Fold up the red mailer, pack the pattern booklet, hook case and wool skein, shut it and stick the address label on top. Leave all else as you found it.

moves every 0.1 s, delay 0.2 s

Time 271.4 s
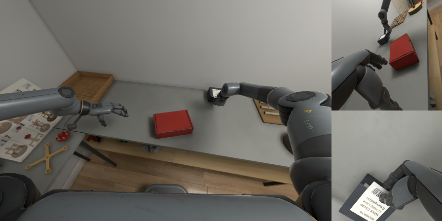C552 R600651397514547587493588453000t517535624i524552624m506553625r486559621e597561294 L434623329519598509413521456096t517514621i529392623m506391624r482391620e376531249 E501552

R500486498t501508497i500495498m500497498r501491500
R500478498t502513495i499492497m500495498
R499471497t502514495i499492497m500495498
R499468498i499492497m500494498
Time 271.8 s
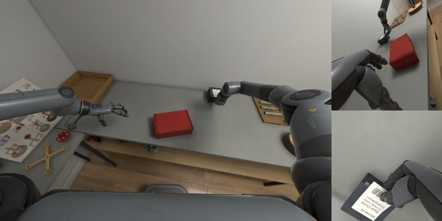C552 R600647397514547587493588453000t517538623i524552625m506552625r487551621e598559294 L434623329519598509413521456096t517514621i529392623m506391624r482391620e376531249 E501552

R500472499i499491496
R500479500t502514495
R500489500i499492497m500495497
hold
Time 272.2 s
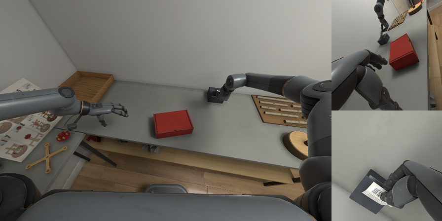C551 R600635397514547587493588454000t517538623i524551624m506551625r487548621e602549292 L434623329519598509413521456096t517514621i529392623m506391624r482391620e376531249 E501552

hold
R491500494500493500500 L512502502500503502500t500499501i500504501m500504500r500504501
R479499486500486500500 L526504505499505505500t500499500i500502501m500502500r501507501
R469499480500479500500e513488487 L540506507498508507500t500494502i500504502m500502501
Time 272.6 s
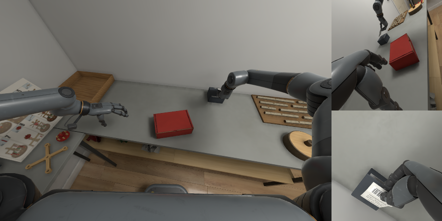C552 R600632396514547587493588453000t517538623i524551624m506551624r487548621e602547291 L434623329519598509413521456096t517514621i529392623m506391624r482391620e376531249 E501552

R462499476499474501500 L549508508497510508500t500496501i500502501m500503500r500502500
R457499474499471501500 L554509509497511509500t500492502i499508501m500505500r500504500e517505549
R454499473500469501500 L554508509498511509500t500493501m500507500r501507500e523503551
R454498473500468501500 L542506507499508507500t500492501m500510500r500504500e522501540
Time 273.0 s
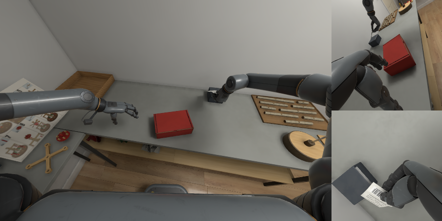C551 R586631388488547587507588453000t517538623i524551624m506551624r487548621e608543286 L450626332510599504407511466096t517510622i529396624m506395625r482398621e379534262 E501552

R454498473499468501500 L527504504499505504500t500494500i500505500m500507500r500505500
R454497473499469501500 L513502501t500495500m500505500r500504500
R455497475500471500500 L503500500500501500500t500495500i499506500m500505500r501506500
R454497476500470500500 Lt500495500i499509500m500505500r501509500
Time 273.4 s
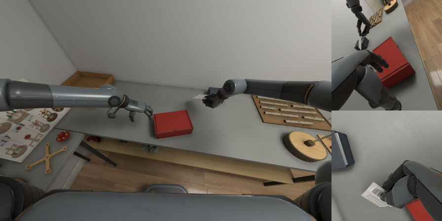C552 R564630375449547572528588462000t517538623i524551624m506551624r487548621e612544280 L468629334500600500402500478080t517501624i528404625m506405624r483404621e387535279 E501552

R453498475499469501500 Lt500492500i499506500m500507500r501506500
R451498475499468501500 Lt500495500i500504500r500504500
R452498475499469500500 Lt500494500i499506500m500507500r501506500
R453498476500470500500e487504516 Li499509500
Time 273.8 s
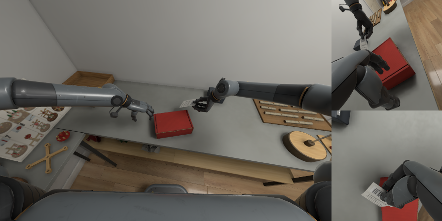C551 R543629363422547542542588478000t517538623i524551624m506551624r487548621e612546281 L469629334500600500402500479066t517495624i527414625m506411624r484413621e389535281 E501552

R455498478500472501500e484504518 Lt499494500i499506500m500507500r501506500
R460502480499475501500 Lt499490500i500505500m500510500r500505500
R468508484499479501500 Lt500489500i499506500m500507500r501507500
R484518491500488501500 Lt500490500m500505500r501507500
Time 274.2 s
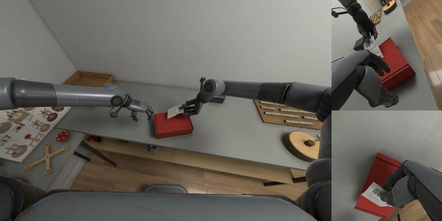C552 R522628351412547503547588499000t517538623i524551624m506551624r487548621e606549288 L469629334500600500402500479052t517488624i526421625m506418625r484419621e388535280 E501552

R498525497500495502500 Lt500496500i499506500m500505500r501507500
R507524500499499505500 Lt500497500i499506500m500505500r501506499
R508520500499500508500 Lt500494500i499507500m500507500r501506500
R507516501499501508500 L501500500t500496500i499507500r500506500
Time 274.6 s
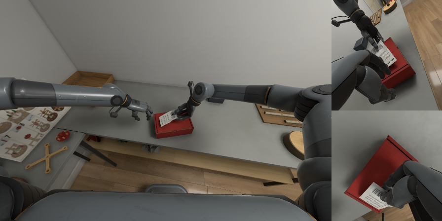C552 R514635346413546484545589508000t517538623i524551624m506551624r487547621e601555292 L469629334500600500402500479033t517477624i526428625m506427625r485427621e389535280 E501552

R506512501499501507500 L504502501t500496500i499506500m500505500r500505500
R503506500 L517506503t500496500m500505500r500505500
R501503500500500501500 L531510505t500498500i500502499m500501500
L543513508t500495499i500503499m500501500
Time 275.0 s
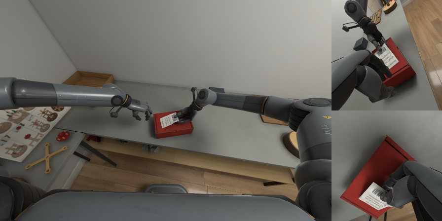C551 R516642346408536483535593506000t517538623i524551624m506551624r487547621e603563289 L470629335500600500402500479021t517473624i525436625m506434625r486435621e389535281 E501552

L548516509t500498500i500500499m500501500e534508534
L545520508t500496499i500501500e535513531
L539523507t501493498i500503499m500503499e530518524
L523524504t500501500i500499501m500501500
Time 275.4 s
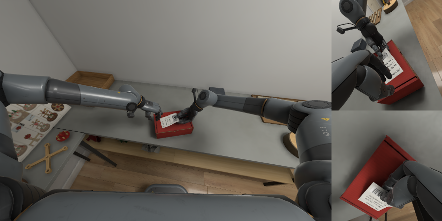C552 R517643346408535483534594506000t517538623i524551624m506551624r487547621e603564288 L487635338499600499402499479014t517469623i525439624m506436625r486438621e400539293 E501552

L509524502
L502520501
L500516500i500499500
L499513500
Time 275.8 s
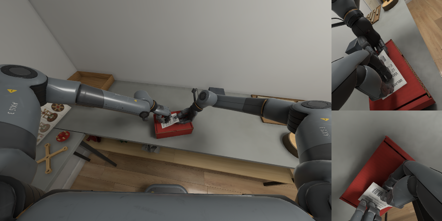C552 R517643346408535484534594506000t517538623i524551624m506551624r487547621e603564289 L499646340499600499402499479012t517467623i525439625m506438624r486438621e410547301 E501552

L497514500
L497515500i500496501
R500501502 Lm500499500
Lt500499501
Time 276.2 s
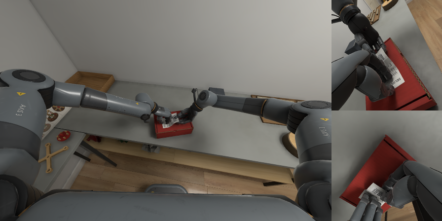C551 R517643347408535484534594507000t517538623i524550624m506551625r487547621e603565290 L500648341500600501402501480013t517469623i525441624m506439624r486438621e411550303 E501552

Li500495502m500498501
Rt501510497i500494498m500495498 Li500494502
Rt500504499i500498499m500498499 Lm500498501
R500500502t500499500i500501500m500501500 Li501494501
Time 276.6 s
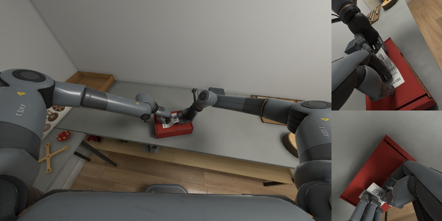C551 R517643347408535484534594506000t517538623i524550624m506551625r487547621e603565290 L500648341500600501402500479012t517468624i525440624m506438624r486438621e411550303 E501552

R500499502t500499500i500502500r500502500 L497515500i501493501
R500498503t500501500i500499500r500501500
R500498503t500500499i500501500r500501500 Li501494502
R501498503t500497500i500504500m500503500r500504500
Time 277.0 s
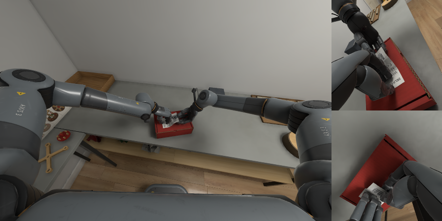C551 R517642347408535484534594506000t516537623i524551624m506553625r487548621e603564290 L500648341500600501402500479013t517468624i525438624m506438624r486438621e411550303 E501552

R504499503t500489500i501514500m500510500r499510500 Lm500498501
R508499504t500488500i502517500m500515499r499515500
R513500505t500493500i501515498m500514498r499511500
R517500506t500499500i501509498r499508500 Lt500501500i501494502
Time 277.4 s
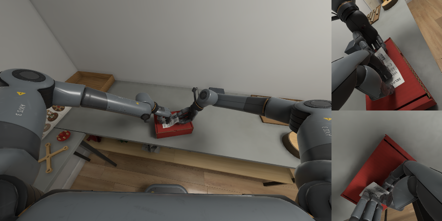C551 R517641346408535483534594506014t516531623i525561625m506561626r487555621e604564289 L500648341500600501402500480013t517468624i525438624m506438625r486438621e411550303 E501552

R520502506m500503497
R524502507i500501500m500499497
R531501508i499495501m500498497 Li500501500m500501499
R539499510t500502500i500503502m500499498r500502500 L494515499i500505499m500502499
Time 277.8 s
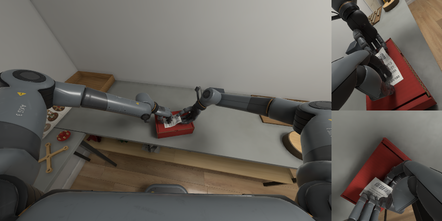C551 R522640347408534483534594506029t516527623i526573623m506572626r486565621e606563288 L501648341502600501402503480018t517469624i525432626m506436625r486438621e411550303 E501552

R548493512t501507499i500501501m500497499 L493512499i499513499
R553487513t501509498i500499499m500495498 L494506499t500501500
R551483511t501504499i500497499m500495498r500502500 L499497500i498519497
R540484507t500494501i500498500m500501500r500503500 L506488501i498518497e505489503
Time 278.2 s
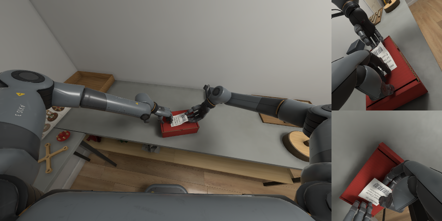C551 R537638350408535484534594506026t517531623i526574625m506572625r486567621e609562284 L501648340503600500402503479021t517468624i526424627m506438624r486438621e411550302 E501552

R527488505t499484502i500504501m500506501r499508500 L517484504i499509497e513491507
R515493503t499489501i500500501m500502500r500503500 L525489505i500500499e517498509
R507497502t500489500i500505500m500507500r499507500e501500499 L529497505i500496500e521505510
Rt500497500i500499500m500502500r500501500e499497502 L527504505e520508510
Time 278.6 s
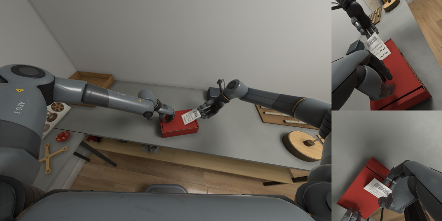C551 R552632352408535484535594506032t517524624i526574625m506573625r485573621e614558279 L505643341500600500402500479012t517469624i524443624m506438624r486438621e413547303 E501552

R501500501t500494500i500505500m500508500r500505500 L519510504i500498501e516511506
Rt500498500i500501500m500504500r500501500 L510513502e512510504
R499501498t500493500i501507500m500509500r499507500 L504514500
Rt500498500i500502500m500503500r500502500 L501510500501500500500
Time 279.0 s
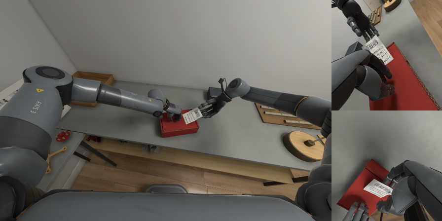C552 R554631353408535483535594506044t517517624i526576625m506579624r485577621e613557279 L515646342499600499402499479014t517469624i525438625m506438624r486438621e421550306 E501552

Rt500493500i501506500m500508500r499506500 L500501500
Rt500497500i500502500m500504500r500502500 L498493500t500502500i500496500m500497500r500497500
Rt500492500i501507500m500509500r499507500 L494480500i500495500
Rt500489500i501510500m500512499r499511500 L486471498t500502500i500497500
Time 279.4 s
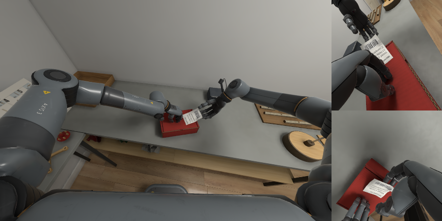C551 R554632353408535483535594506056t517512624i527582625m506586625r484582621e613557279 L516648343499600500402499479014t517469624i525438625m506438624r486438621e423553307 E501552

Rt500491500m500512499 L469474493t500505500i500495500m500495500r500495500
L453480490t500503500i500498500m500497500r500497500e462476480
Rm500503500r500501500 L445484490t500507500i501493500m500493500r499493500e460479475
Rm500499500 L444485490t500502500i500498500m500498500r500498500e460482470
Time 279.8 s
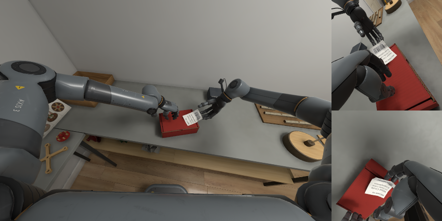C552 R553632353408535483534594506077t517502624i528592625m506599624r483593621e613557279 L506637341499600501402500479023t517473624i525433625m506433624r486433621e415546304 E501552

Rm500498501 L444485489499500500500t500507500i501494500m500494500r499494500e460485465
R501500500m500496501 L446486489t500502500i500499500m500498500r500499500e465489464
Rm500496501 L454488491t500507500i501494500m500493500r499493500e473491468
Rm500496500 L466492493t500502500i500498500m500498500r500498500
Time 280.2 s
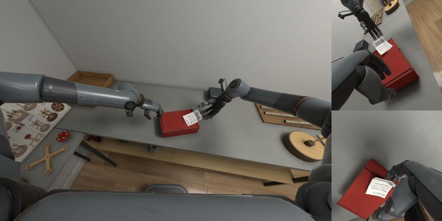C552 R554631353408535483535594506078t516501624i528592625m506599624r483593621e614557278 L481630337500600501402500479034t517479624i526427625m506428625r485427621e397537290 E501552

Rm500497500 L481495496t500507500i501493500m500494500r499493500
Rm500497500 L494499499t500502500i500498500m500499500r500499500
L499500500t500507500i501494500m500494500r499494500
Lt500510500i501490500m500490500r499490500
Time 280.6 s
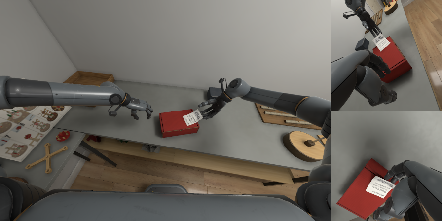C551 R554631353408535483535594506076t516501624i528592625m506594625r483593621e614557279 L469626334500600501402500479045t517484624i526422625m506422625r485422621e388534279 E501552

L500500500t500511500i501490500m500489500r499490500
Lm500493500
hold
Lt500502500i500498500m500498500r500498500
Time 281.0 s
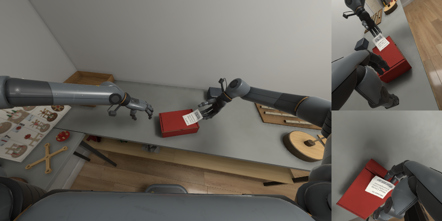C552 R554631353408535483535594506075t516501624i528592625m506593625r483593621e614557279 L469626334500600500402500479065t516494624i527412625m506412625r484412621e388534279 E501552

Lt500504500i500496500m500496500r500496500
hold
hold
hold
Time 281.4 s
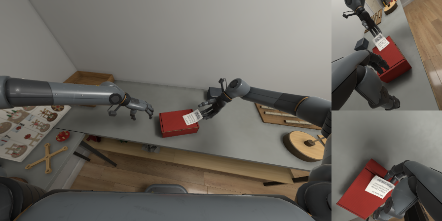C552 R554631353408535483535594506075t516501624i528592625m506593625r483593621e614557279 L469626334500600500402500479073t516498624i528409625m506408625r483409621e388534279 E501552

hold
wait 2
R497496499m500501499
R495492499
R492487499
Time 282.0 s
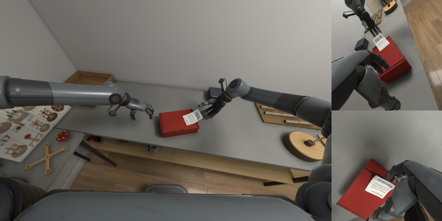C552 R554631353408535483535594506075t516501624i528592625m506593625r483593621e614557279 L469626334500600500402500479076t516500624i528408625m506407625r483408621e388534279 E501552

R490483499
R489481498
R489483498m500500501
R491486499
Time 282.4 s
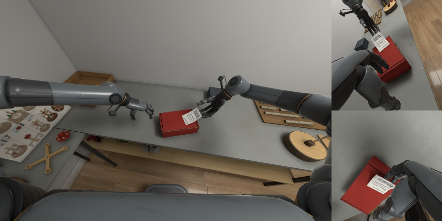C552 R550626352408535484535594506076t516501624i528592625m506593624r483593621e614554278 L469626334500600500402500479076t516500624i528408625m506407625r483408621e388534279 E501552

R494490499
R497495500
hold
Rm500499500
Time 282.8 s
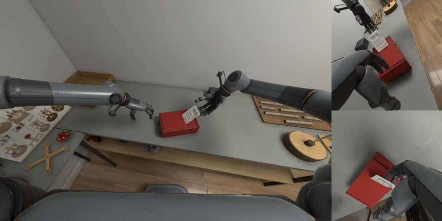C552 R547620351408535483535594506076t516501624i528592625m506594625r483593621e615552278 L469626334500600500402500479076t516500624i528408625m506407625r483408621e388534279 E501552

hold
hold
hold
R497495499500501501500t500497500i500504500m500503500r500503500
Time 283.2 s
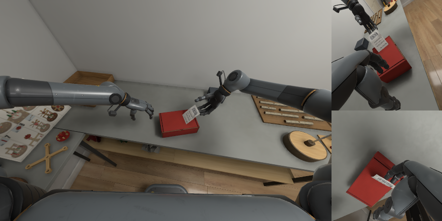C552 R546619352408535483535594506075t516501624i528592625m506593625r483593621e614552278 L469626334500600500402500479076t516500624i528408625m506407625r483408621e388534279 E501552

R493489499500503501500m500504500
R489483499500504500500t500493500i501507500m500509500r499507500
R485479498500505499500t500497500i500503500m500506500r500503500
R483481497500504500500t501493499i501506499m500510499r499507500
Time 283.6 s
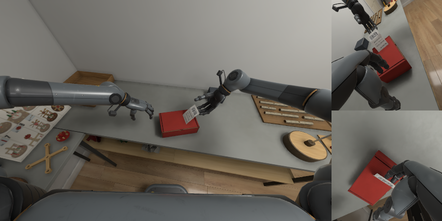C552 R545617351407534485534594506080t516498624i528595625m506595625r483595621e615551277 L469626334500600500402500479076t516500624i528408625m506407625r483408621e388534279 E501552

R481487497500502500500t501496499i500503499r500504500e499491502
R480491498t501492498i501508498m500511498r499508499
R478494498t500498500i500502500m500504500r500502500
R478496497t500494498i501505498m500507498r499506499
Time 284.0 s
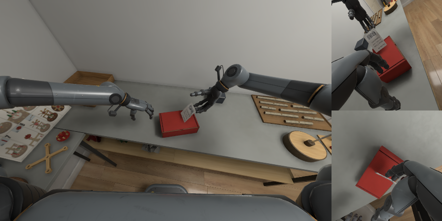C552 R537610351407535491535594504096t517491623i529602624m506606624r482602621e615547277 L469627334500600500402500479076t516500624i528408625m506407625r483408621e388534280 E501552

R479495497t500495498i500504498m500505498r500505498
R479496497t500491495i501509495m500510494r499509496
R479497497t500498499i500502499m500503498r500502499
R479498497t500495497i501505497m500505495r499505497
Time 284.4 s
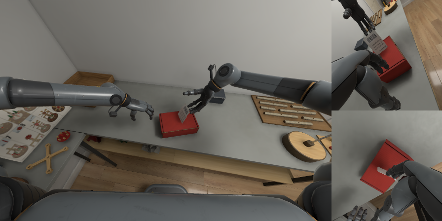C552 R528608349407535490535594504096t517485621i529608623m506614622r482609620e613547280 L469628334500600500402500479076t516500624i528408625m506407625r483408621e388535280 E501552

R479500497t500494497i501505496m500505495r499505496
R483501497t500494496
R489501498t500497498m500502497
R495500499m500499499
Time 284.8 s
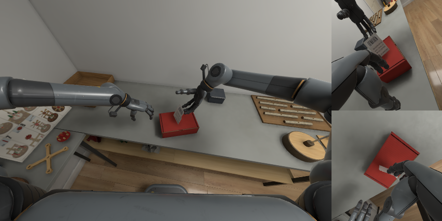C552 R518607348407535490534594504096t517479618i530614619m506621617r481615616e610547284 L469628334500600500402500479076t516500624i528408625m506407625r483408621e388535280 E501552

Rm500498501
Rm500498502
Rm500498502
Rm500497502
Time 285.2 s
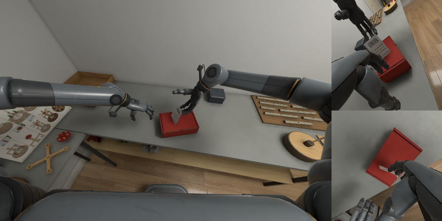C552 R515607347407535490534594504096t517476616i530617616m506622614r481618614e609548285 L469628334500600500402500479076t516500624i528408625m506407625r483408621e388535280 E501552

hold
Rm500498502
hold
Rm500499501
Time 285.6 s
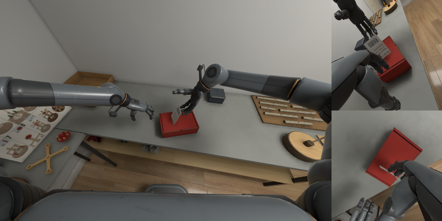C552 R515607347407534490534594504096t517476616i530617616m506619617r481618614e609548285 L469628334500600500402500479076t516500624i528408625m506407625r483408621e388535280 E501552

hold
hold
hold
R496501499
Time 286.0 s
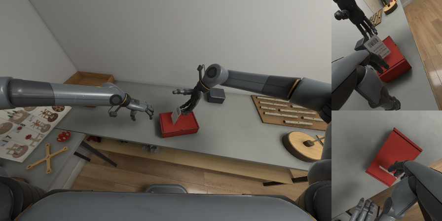C552 R515607347407534490534594504096t517476616i530617616m506618618r481618614e609548285 L469628334500600500402500479076t516500624i528408625m506407625r483408621e388535280 E501552

R492503499500501499500
R491505499 L504502501t501499500m500501500
R494507499 L509505502t501498500i500501500r500501500
R504510500500500502500 L517508503500501501500t500496500i500502500
